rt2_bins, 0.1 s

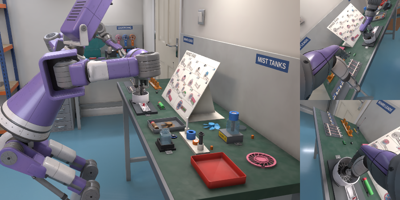R 432 116 60, 0 0 -100, 71 70 0, 0, tips 15 36 124, 16 57 125, 6 43 73, -10 41 65. L 339 401 187, 0 0 -100, -82 57 0, 96, tips 15 12 123, 21 -106 124, 4 -106 125, -13 -107 122. Base. Camera 162 -1285 480, 21 93 -31, 97 -23 -1

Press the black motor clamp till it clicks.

0 128 128 127 128 128 128 250 128 128 128 128 128 128 128 128 128 128 128 128 128 128 128 128 128 128 0 128 128 128 128 128 128 128 128 128 128 128 128 128 128 128
